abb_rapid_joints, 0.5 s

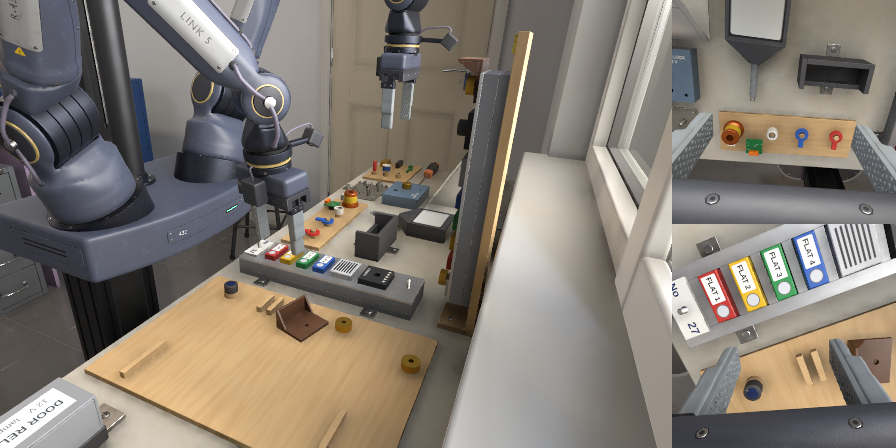R joints -7 33 14 119 -35 38 -26, 383 -78 852, 3 12 -99, 96 -27 0, 70. L joints -10 19 -8 92 -19 71 9, 461 245 1003, 0 0 -100, 0 -100 0, 110. Torso joints 472. Base. Camera 721 -601 1149, -38 83 -40, 90 43 3
T_ROB_R: MoveAbsJ [-7.2,32.7,14.4,118.6,-35.2,37.7,-25.8], vmax, fine, tool0;
T_ROB_R: g_MoveTo 69.8;
T_ROB_L: MoveAbsJ [-10.1,19.0,-7.5,92.4,-18.7,70.8,9.5], vmax, fine, tool0;
T_ROB_L: g_MoveTo 110.0;
Set_torso [471.9];
Set_base [0.0,0.0,0.0];

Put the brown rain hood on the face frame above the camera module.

T_ROB_R: MoveAbsJ [13.3,40.3,29.7,104.1,-35.1,53.6,-85.5], vmax, fine, tool0;
